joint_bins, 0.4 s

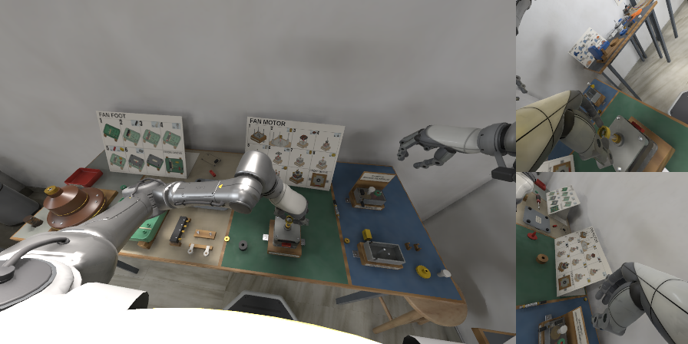R joints 113 108 -126 134 70 -24 11, 542 -388 328, 26 -8 -96, 71 69 14, 24, tips 15 30 134, 25 70 135, 7 71 135, -11 44 71. L joints 44 30 -59 137 57 -76 -8, 389 -58 172, 14 -5 -99, 25 97 -2, 10, tips 17 -32 122, 18 -70 124, 7 -48 72, -11 -45 64. Torso joints 786. Base. Head 7 49. Camera 132 8 682, 65 9 -75, 13 -99 0

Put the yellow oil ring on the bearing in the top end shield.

128 128 128 128 128 128 128 60 128 128 128 128 128 128 128 128 128 128 128 128 126 128 126 126 125 130 126 0 128 128 128 128 128 128 128 128 128 128 128 128 128 128 128 128 128 128
